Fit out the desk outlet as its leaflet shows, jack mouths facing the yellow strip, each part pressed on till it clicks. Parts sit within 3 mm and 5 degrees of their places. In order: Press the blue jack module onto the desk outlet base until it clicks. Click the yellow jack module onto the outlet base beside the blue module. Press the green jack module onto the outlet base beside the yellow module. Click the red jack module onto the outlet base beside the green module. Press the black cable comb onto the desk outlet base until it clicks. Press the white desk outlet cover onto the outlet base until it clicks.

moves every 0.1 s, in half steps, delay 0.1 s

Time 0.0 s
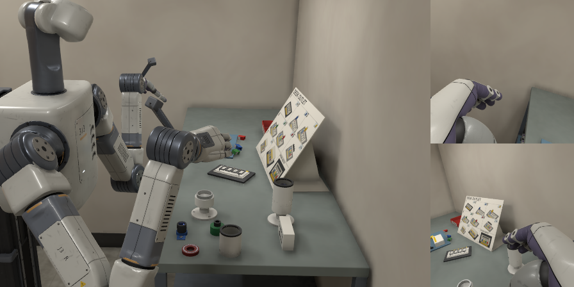C520 R494595502480563575584472546096t515488623i521606624m504606625r487607622l472604602e460644421 L444608689555560559558523422096t515512623i521394624m504394625r487393622l472396602e430663611

hold
R500496500 L500496500
R500488500e500488500 L500488500e500488500
R500478500e498476500 L500476500e498476498
R500466500e498464500 L500466500e499464496
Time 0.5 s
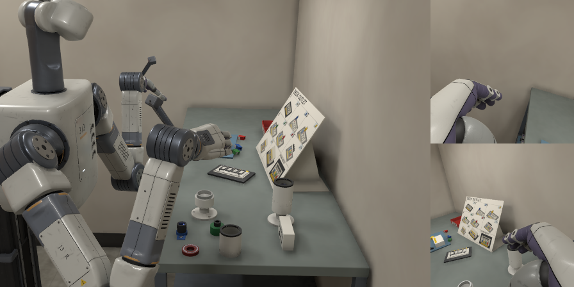C520 R494593502480563575584472547096t515488623i521606624m504606625r487607622l472604602e460643421 L445606689555560559558524422096t515512623i521394624m504394625r487393622l472396602e431662611

R500456500e502456500 L500456500e502458502
R500446500e508448500 L500446500e504450511
R500448500e506450499 L500448500e504452509
R500454500e502456500 L500456500e502456502
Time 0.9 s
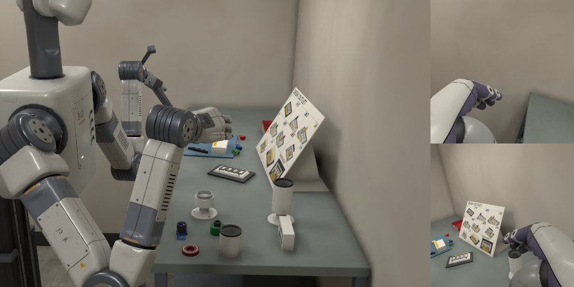C520 R494583502480563575584471546096t515488623i521606624m504606625r487607622l472604602e461634421 L444596689555560559558523422096t515512623i521394624m504394625r487393622l472396602e431653612

R500458500e500458500 L500458500e500458500
R500458500e500458500 L500458500e500458500
R500460500e498460500 L500460500e498460498
R500460500e498460500 L500460500e498458498
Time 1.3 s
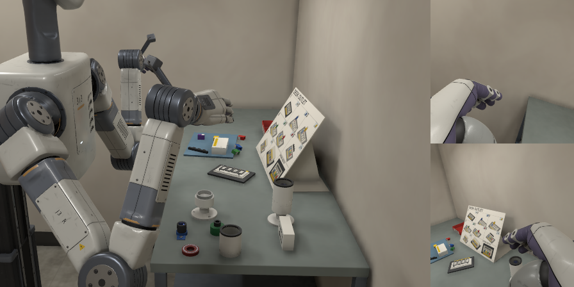C520 R494573502480563575584472546096t515488623i521606624m504606625r487607622l472604602e461625421 L444587689555560559558523422096t515512623i521394624m504394625r487393622l472396602e431644613

R500458500e500458500 L500458500e500458500
R500456500e500458500 L500456500e500458502
R500458500e500458500 L500458500e500458500
R500460500e498460500 L500460500e500458498
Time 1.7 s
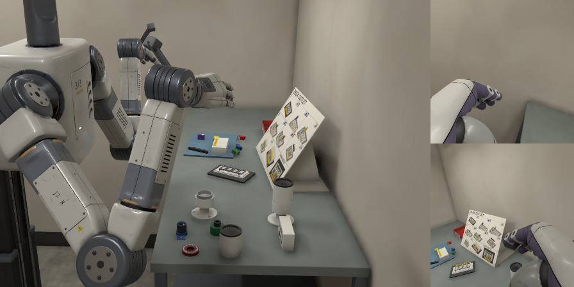C520 R494564502480563575584472546096t515488623i521606624m504606625r487607622l472604602e461616421 L444578689555560559558523422096t515512623i521394624m504394625r487393622l472396602e431635613

R500460500e498460500 L500460500e500460498
R500460500e498460500 L500460500e498460498
R500458500e500458500 L500458500e500458500
R500458500e500458500 L500458500e500458500
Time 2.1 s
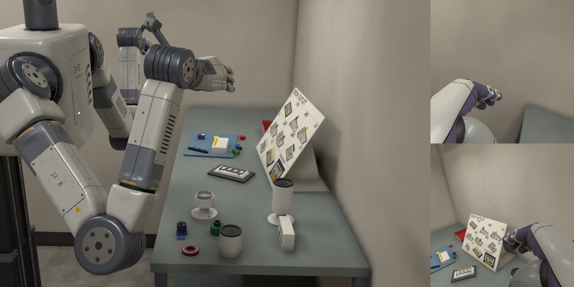C520 R494556502480563575584472547096t515488623i521606624m504606625r487607622l472604602e461607421 L444569689555560559558523422096t515512623i521394624m504394625r487393622l472396602e431626612

R500464500e496462501 L500464500e497462493
R500474500e489472502 L500474500e495470487
Re492486500 L500488500e496484489
hold
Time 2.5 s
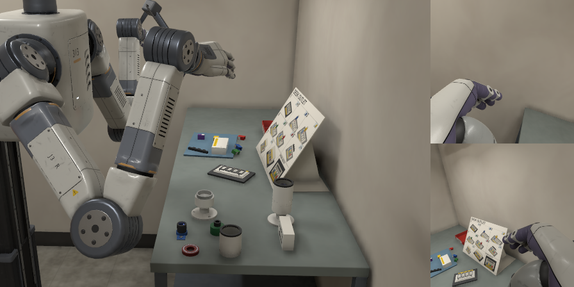C520 R494549502480563575584472547096t515488623i521606624m504606625r487607622l472604602e460599421 L444563689555560559558523422096t515512623i521394624m504394625r487393622l472396602e431618611

R500500500
hold
hold
hold
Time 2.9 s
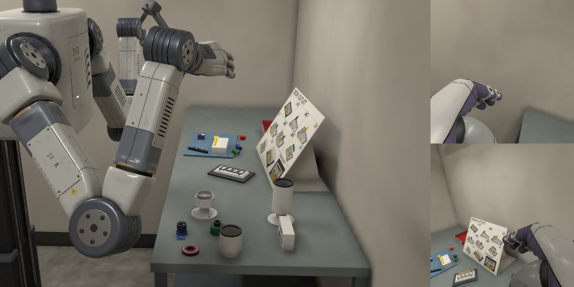C520 R494549502480563575584472547096t515488623i521606624m504606625r487607622l472604602e460599421 L445563689555560559558523422096t515512623i521394624m504394625r487393622l472396602e430617611

B500504500
B500512500
B500523500
B500534500
B500544500
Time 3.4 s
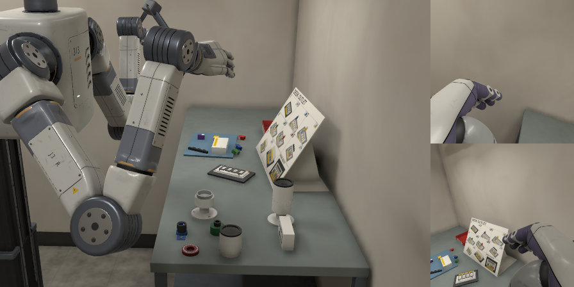C520 R494549505480562575584471546096t515488623i521606624m504606625r487607622l472604602e460599426 L444562692555559559558524422096t515512623i521394624m504394625r487393622l472396602e430617615

B500553500
B500559501
B500563501
B500567500
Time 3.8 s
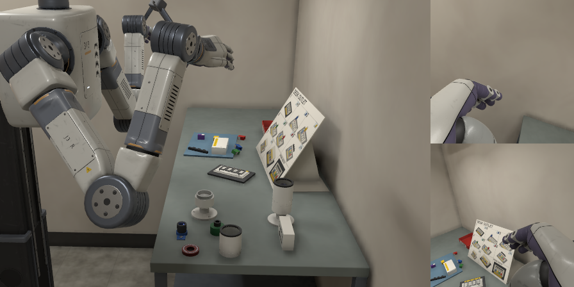C520 R494549528480563575584472547096t515488623i521606624m504606625r487607622l472604602e460599448 L444562716555560559558524422096t515512623i521394624m504394625r487393622l472396602e430617637

B500568500
B500567500
B500564500
B500559500
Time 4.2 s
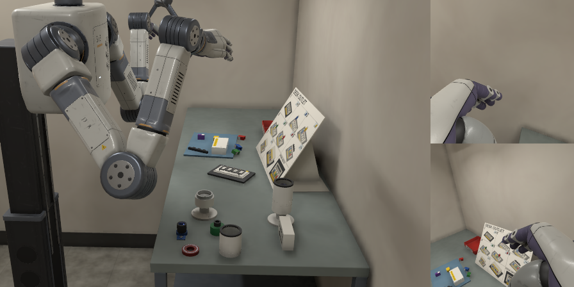C520 R494549558479563575584472547096t515488623i521606624m504606625r487607622l472604602e460599477 L444563745555560559558523422096t515512623i521394624m504394625r487393622l472396602e430617666

B500553501
B500545501
B500535500
B500525500
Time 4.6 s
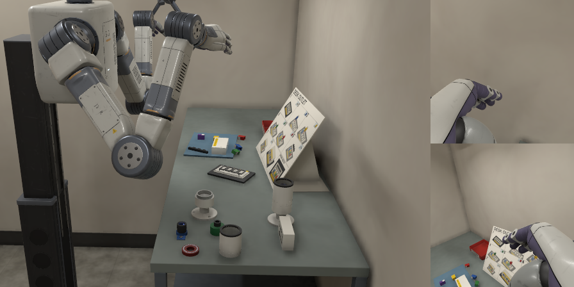C520 R494549582479563575584472547096t515488623i521606624m504606625r487607622l472604602e460599500 L444563769555560559558523422096t515512623i521394624m504394625r487393622l472396602e430617690

B500515500
hold
hold
hold
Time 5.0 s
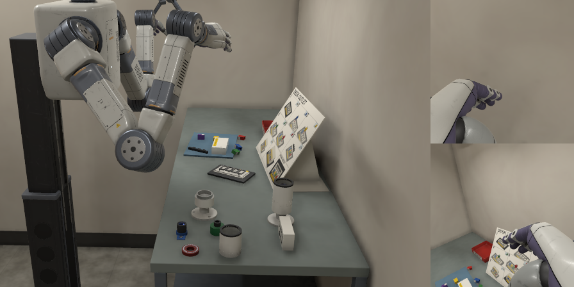C520 R494549589479563575584472547096t515488623i521606624m504606625r487607622l472604602e460599508 L444563776555560559558523422096t515512623i521394624m504394625r487393622l472396602e430617697

hold
hold
hold
hold
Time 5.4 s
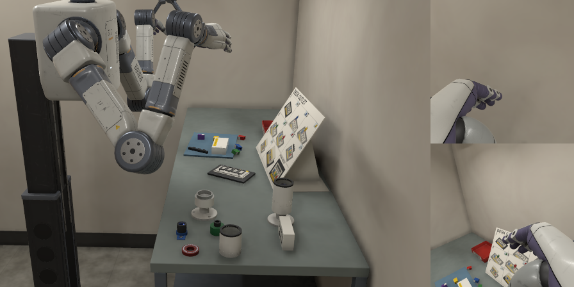C520 R494549588479563575584472547096t515488623i521606624m504606625r487607622l472604602e460599507 L444562775555560559558524422096t515512623i521394624m504394625r487393622l472396602e430617697

hold
hold
hold
Li499500500m500513500r500505501
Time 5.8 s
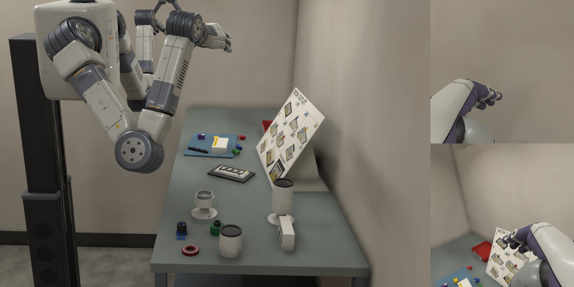C520 R494549588479563575584472547096t515488623i521606624m504606625r487607622l472604602e460599507 L444562775555560559558523422096t515512623i521394624m504394625r487393622l472396602e430617697

Li496500500m500539491r500528499l501515506
Li495500500m501557468r501560478l505546502
Li495500500m502547453r502559452l507564478
Lm502524459r504536447l506548454
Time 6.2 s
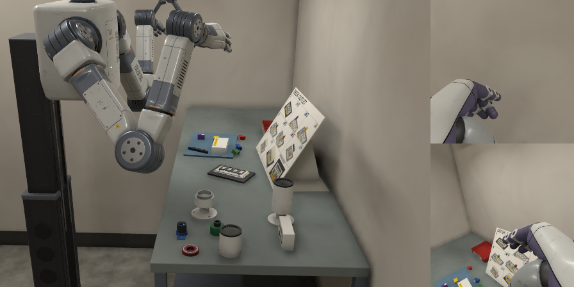C520 R494549588479563575584472547096t515488623i521606624m504606625r487607622l472604602e460599507 L444563775555560559558523422084t515512623i518394624m504433616r486424620l473414609e430617697

Lm501506478l503521458
Ll500500478
Lr500499497l500499493
Ll500499497
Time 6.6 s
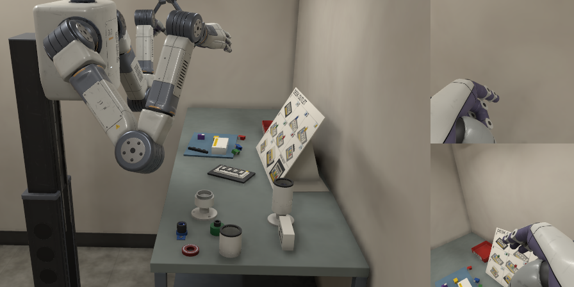C520 R494549588479563575584472547096t515488623i521606624m504606625r487607622l472604602e460599507 L444562775555560559558523422072t515512623i515395624m506456575r490460567l478462563e430617697

Ll501500498
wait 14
L519514498495514505500t500491502i500515502
L538528494490528510500t500488502i500517502
L553540492484540515500t500488501i500515501
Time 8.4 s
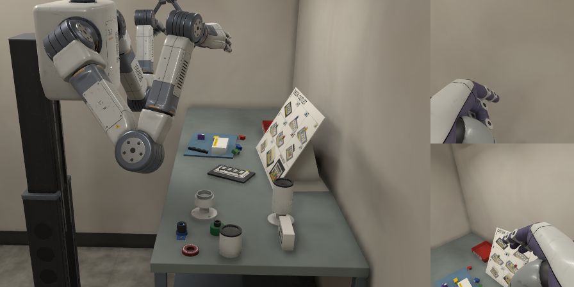C520 R494549588479563575584472547096t515488623i521606624m504606625r487607622l472604602e460599507 L445563775556561556555523420069t515511623i515398625m506456575r490459566l479461560e430617697

L562544489483548519500t500489500i500511500
L566548488484552523500t500491500i500511500
L566550488486554524500t500490500i500510500
L567548486490554524500t500490500i500504500e476496517
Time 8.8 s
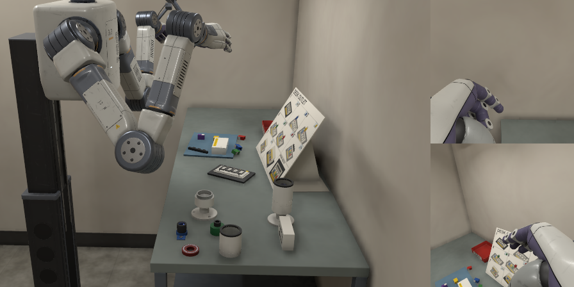C520 R494549588479563575584472547096t515488623i521606624m504606625r487607622l472604602e460599507 L458573772561574529523519405044t515495625i515417626m506456575r490459566l479461560e427617698

L567548484492552525500t500491500i500503500
L566548482496552526500t500498499i501507499r500500499l500500499
L564548480498552526500t501482497i502524495m500500497r500500498l500500498
L563548477500552527500t500498499i500504499m500500499r500501500l500500499
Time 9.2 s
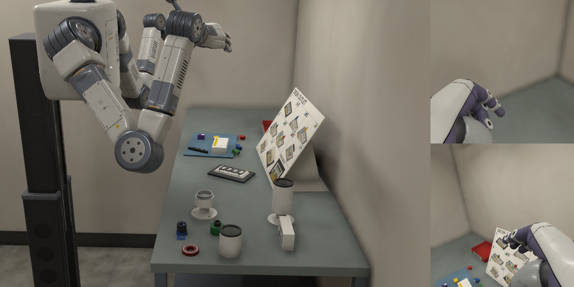C520 R493549588479563575584472547096t515488623i521606624m504606625r487607622l472604602e460599507 L471584767552586503482514403030t515485625i515424626m506456575r490459566l479461560e423616702

L563548477502552525500i499493501m500500501r500500501
L559548474507552524500t499506501m500500502r500500501l500500501
L558548472509552525500
L556546470511552523500
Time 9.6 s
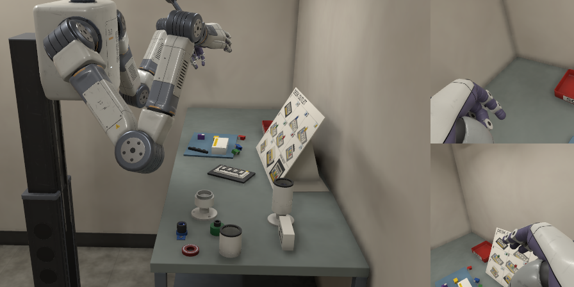C520 R494549588479563575584472547096t515488623i521606624m504606625r487607622l472604602e460599507 L484595761532594489444509417026t515482624i515425625m506457574r490460566l478461559e420614706

L555546467514552522500
L551548464514550520500
L550550460516552518500
L547548457519554517500
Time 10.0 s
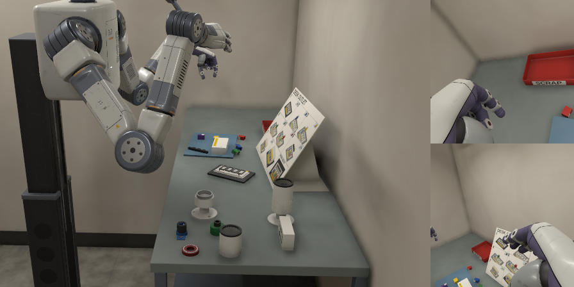C520 R494549588479563575584472547096t515488623i521606624m504606625r487607622l472604602e460599507 L494605754511599490417503445028t515483624i515424625m506457574r490460566l478461560e419611710

L545546457521552515500
L542548452522552511500
L538548449523552509500
L531548445523552507500
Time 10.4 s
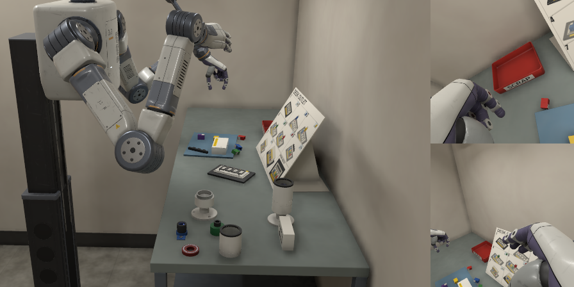C520 R494549588479563575584472547096t515488623i521606624m504606625r487607622l472604602e460599507 L503616745498600503402499481028t515483624i515424625m506457574r490460566l478461560e418610712

L527548443523552505500
L524548438524552503500
L521548435524554501500
L517548432523554499500
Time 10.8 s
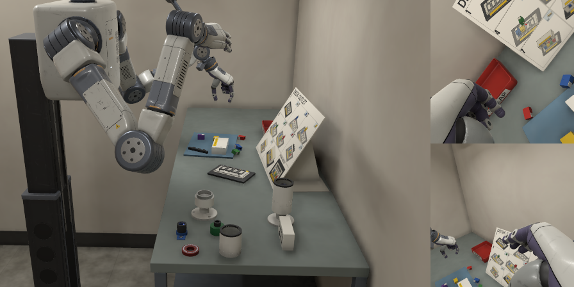C520 R494549588479563575584472547096t515488623i521606624m504606625r487607622l472604602e460599507 L509626734498598522402494518028t515483624i515424625m506457574r490460566l478461560e416610713

L517546432523552497500e484508490
L517548434522552495500e484510488
L517548436522554493500
L514548438521554490500
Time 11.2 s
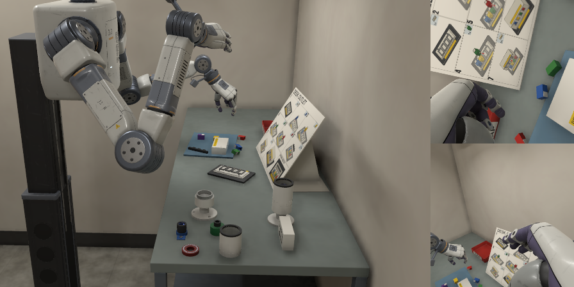C520 R494549588479563575584472547096t515488623i521606624m504606625r487607622l472604602e460599507 L514636720511592537416489553028t515483624i515424625m506457574r490460566l478461560e412611711

L514548440519552488500
L514556446517550487500
L515560454515544487500
L514554473510530490500
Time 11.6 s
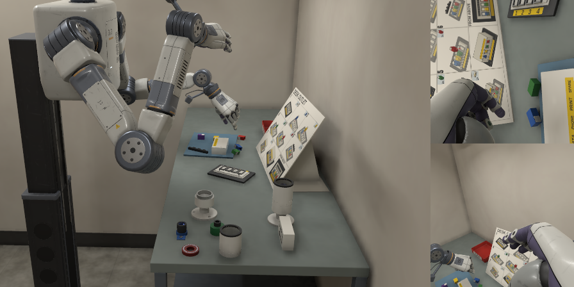C520 R494549588479563575584472547096t515488623i521606624m504606625r487607622l472604602e460599507 L517646707534584542441485579028t515483624i515424625m506457574r490460566l478461560e409612711

L510542490505514495500
L506524499
hold
hold
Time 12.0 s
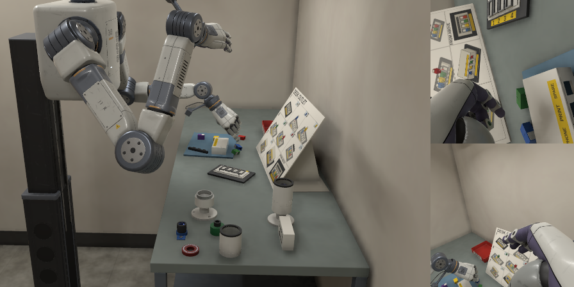C520 R494549588479563575584472547096t515488623i521606624m504606625r487607622l472604602e460599507 L520655704543580541452483586028t515483624i515424625m506457574r490460566l478461560e409612710

hold
hold
L506516508500502500500e505504495
L511532513498502500500
L515538514
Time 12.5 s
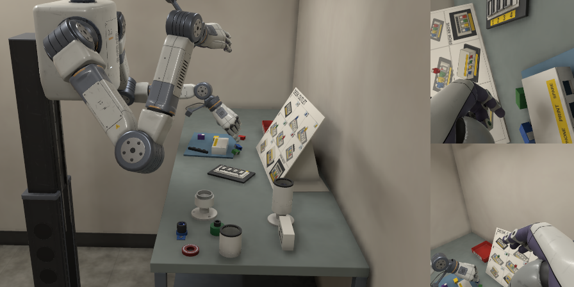C520 R493549588479563575584472547096t515488623i521606624m504606625r487607622l472604602e460599507 L520656704544580540452483586028t515483624i515424625m506457574r490460566l478461560e409612710

L514536511500502502500
L510530509
L508524508500500500500t500495500i500505500
L506522508t501494499i501506499m500500499r500500499
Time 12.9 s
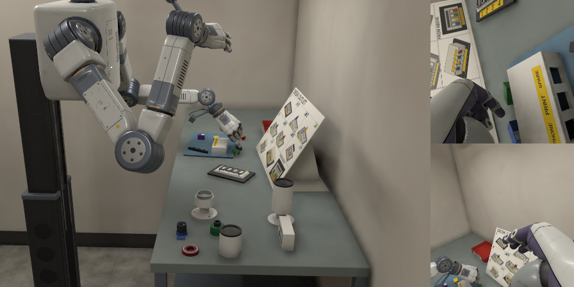C520 R494549588479563575584472547096t515488623i521606624m504606625r487607622l472604602e460599507 L523664707543581539453483587028t515483624i515424625m506457574r490460566l478461560e413613709

L507518506t500496500i500504500m500500499r499500500
L503510503t500493499i500507499r500500499l501500499
L502504502t500502500i500499500m500500501r500500501l501500500
Lt501492499i501508499m500500499r500500499l501500499
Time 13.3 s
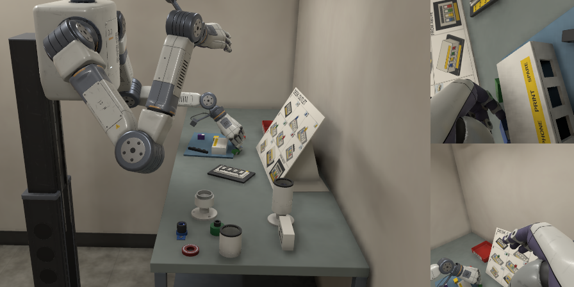C520 R494549588479563575584472547096t515488623i521606624m504606625r487607622l472604602e460599507 L525667708544581539453484587020t515477624i515429625m506457573r490460566l478461559e414613708

Lt500498501i500503501m500500501r500500501l500500501
Li499503501
Lt500499500i500502500m500500501
Lt500490497i501511496m500500498r500500498l500500498
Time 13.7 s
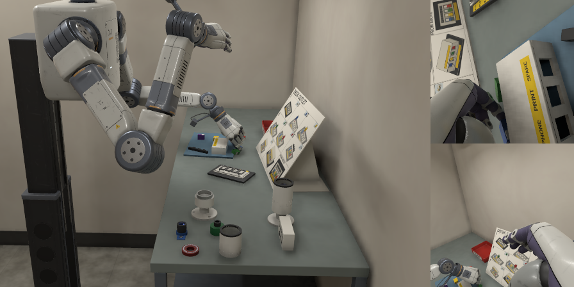C520 R494549588479563575584472547096t515488623i521606624m504606625r487607622l472604602e460599507 L525667708544581539453484587016t515475624i515432626m506457574r490460566l479461560e414613708

Lt501481494i503519493m500500497r500500497l501500497
Lt502479493i503519493m500500497
Lt502478493i503520493m500500497r500500497l501499497
Lm500500497r500500497
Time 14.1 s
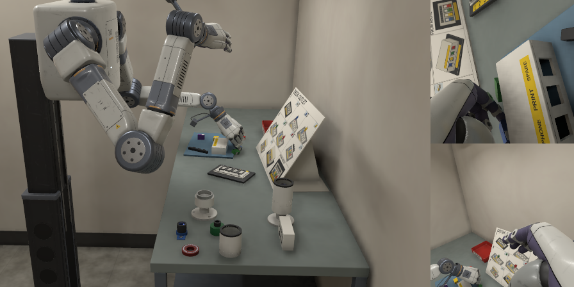C520 R494549588479563575584472547096t515488623i521606624m504606625r487607622l472604602e460599507 L525667708544581539453484587013t515473624i516434625m506457572r490460564l479461557e414613708

Lt502479494m500500497l500500498
Lm500500497r500500497l500500498
hold
L500496498500502500500m500500497r500499497l500499498
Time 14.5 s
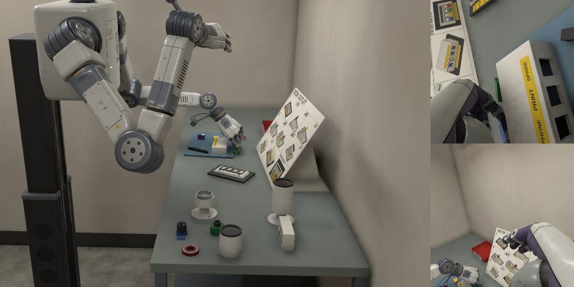C520 R494549588479563575584472547096t515488623i521606624m504606625r487607622l472604602e460599507 L525667708544581539453484587013t515473624i516434625m506457567r490460560l479460554e414613708

L501476496498510502500
L502454492495522503500m500500497r500499498l500499498
L502446482494538507500e523472534
L505450468494550509500
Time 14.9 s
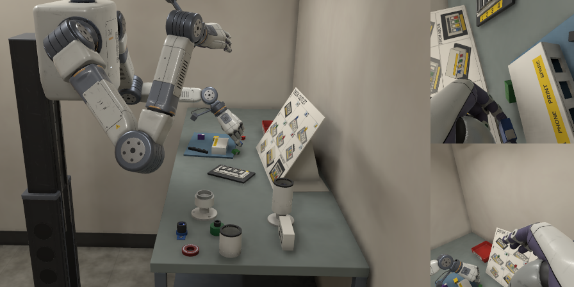C520 R494549588479563575584472547096t515488623i521606624m504606625r487607622l472604602e460599507 L525661707546582533463485592013t515473624i516434625m506457564r490459558l478459552e415611711

L507458461494556509500m500499499r500499499l500499499
L507464461493558511500
L507468459495560511500
L509468459495560511500m500499499r499499499
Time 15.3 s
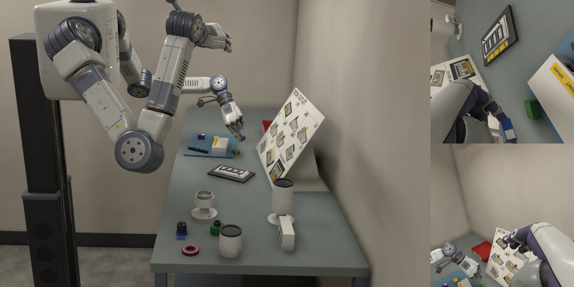C520 R494549588479563575584472547096t515488623i521606624m504606625r487607622l472604602e460599507 L526653698549587510504487599013t515473624i516434625m506456563r490458557l478458551e424605717

L509470459497558512500
L509470459499558512500
L509474459503558515500
L509478461505558515500
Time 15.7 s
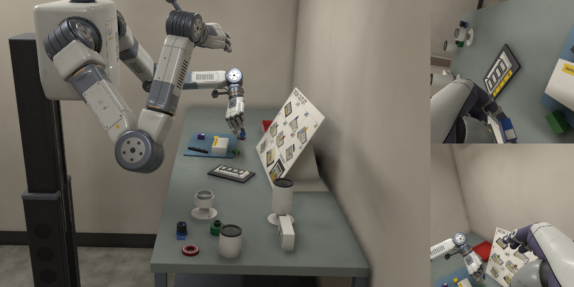C520 R494549588479563575584472547096t515488623i521606624m504606625r487607622l472604602e460599507 L527646688541590489546490588014t515473624i516434625m506455562r490458556l478458551e440600716

L508482463507556514500
L508486465509556514500
L506488464511556513500e577462468
L506490464511556513500e571448477
